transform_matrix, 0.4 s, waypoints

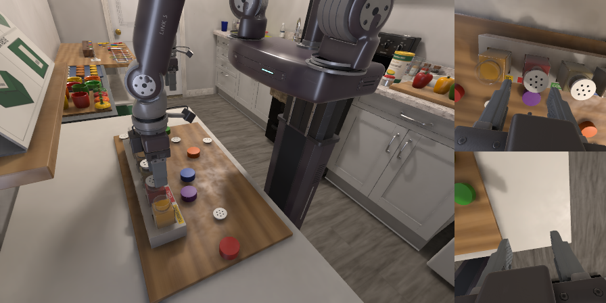R 266 -438 163, 0 0 -100, 0 -100 0, 56. L 457 100 140, 0 0 -100, -1 -100 0, 53. Base. Camera 525 525 495, -43 -71 -57, -88 47 7
right matrix: 1.000 -0.001 0.002 0.266 -0.001 -1.000 -0.004 -0.438 0.002 0.004 -1.000 0.163; gripper: 0.056
left matrix: 1.000 -0.013 0.004 0.457 -0.013 -1.000 0.003 0.100 0.004 -0.003 -1.000 0.140; gripper: 0.053
base: 0.000 0.000 0.000

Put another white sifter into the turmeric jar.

right matrix: 1.000 0.003 0.003 0.266 0.003 -1.000 -0.005 -0.437 0.002 0.005 -1.000 0.163
left matrix: 1.000 -0.006 -0.003 0.380 -0.006 -1.000 0.002 0.150 -0.003 -0.002 -1.000 0.115
base: 0.001 0.000 -0.001
